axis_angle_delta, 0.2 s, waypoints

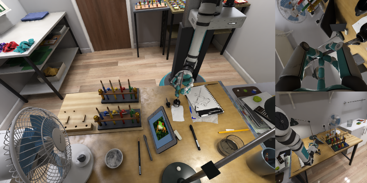R 673 -302 145, 89 -45 -2, 45 89 0, 6, tips 0 -7 131, 28 -3 147, 6 12 133, -7 12 134, -29 -7 149. Base. Camera 1112 -471 668, -65 -7 -76, -2 100 -7

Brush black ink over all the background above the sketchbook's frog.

position: 0.3 -0.2 2.9; gripper: 0.0; thumb: 0.0 0.0 0.0; index: 0.0 0.5 -0.1; middle: -0.1 -0.6 -0.3; ring: 0.3 -0.5 -0.4; little: 0.3 0.7 -0.2
base: 0.0 0.0 0.0
